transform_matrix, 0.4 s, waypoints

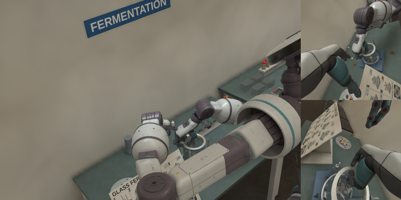R 515 180 179, 3 0 -100, 53 85 1, 6, tips 24 39 133, 26 77 135, 8 54 92. L 478 338 330, 0 1 -100, -67 74 0, 119, tips 21 14 152, 30 -130 154, 6 -130 154. Base. Camera -490 1022 1378, 70 -46 -55, -61 -79 -12
right matrix: -0.846 0.532 0.026 0.515 0.532 0.847 -0.003 0.180 -0.023 0.011 -1.000 0.179; gripper: 0.006; thumb: 0.024 0.039 0.133; index: 0.026 0.077 0.135; middle: 0.008 0.054 0.092
left matrix: -0.743 -0.669 0.003 0.478 -0.669 0.743 0.009 0.338 -0.008 0.004 -1.000 0.330; gripper: 0.119; thumb: 0.021 0.014 0.152; index: 0.030 -0.130 0.154; middle: 0.006 -0.130 0.154
base: 0.000 0.000 0.000

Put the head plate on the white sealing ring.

right matrix: -0.846 0.532 0.026 0.519 0.532 0.847 -0.003 0.186 -0.023 0.011 -1.000 0.179; index: 0.026 0.077 0.136; middle: 0.008 0.055 0.092
left matrix: -0.744 -0.669 0.006 0.478 -0.669 0.744 0.008 0.338 -0.009 0.002 -1.000 0.330
base: 0.000 0.001 0.000
